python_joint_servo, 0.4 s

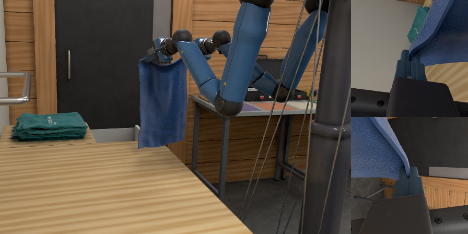R joints -32 11 122 -35 -76 -62, 590 -45 1231, 91 -9 -41, 41 -4 91, 3. L joints -5 7 128 -1 -69 -90, 613 167 1230, 91 -8 -41, -41 3 -91, 3. Torso joints 817. Base. Camera -631 1292 1384, 67 -70 -23, -72 -70 4
right.servo_j([-0.558, 0.193, 2.133, -0.616, -1.325, -1.089])
right.gripper.move(0.003)
left.servo_j([-0.094, 0.118, 2.233, -0.009, -1.203, -1.563])
left.gripper.move(0.003)
torso.move(0.817)
base.move(0.000, 0.000, 0.000)

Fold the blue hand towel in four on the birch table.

right.servo_j([-0.558, 0.193, 2.133, -0.616, -1.325, -1.088])
right.gripper.move(0.000)
left.servo_j([-0.094, 0.118, 2.233, -0.009, -1.203, -1.564])
left.gripper.move(0.000)
